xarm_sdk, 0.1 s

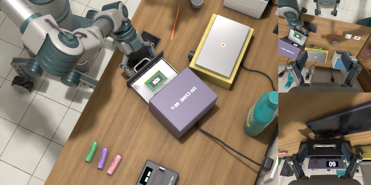R 474 -224 34, 49 -31 -82, 51 86 -2, 96. L 500 -19 320, 0 0 -100, 0 100 0, 96. Camera 651 -745 1314, -12 31 -94, 95 30 -2
right.set_servo_cartesian([473.5, -223.9, 34.5, -178.7, 35.3, 150.0])
right.set_gripper_position(850)
left.set_servo_cartesian([499.7, -18.6, 320.4, 179.9, -0.1, -179.9])
left.set_gripper_position(850)

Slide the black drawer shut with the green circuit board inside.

right.set_servo_cartesian([496.3, -237.9, 35.7, -178.8, 35.3, 150.0])
left.set_servo_cartesian([499.8, -18.3, 320.4, 179.9, 0.0, -179.9])
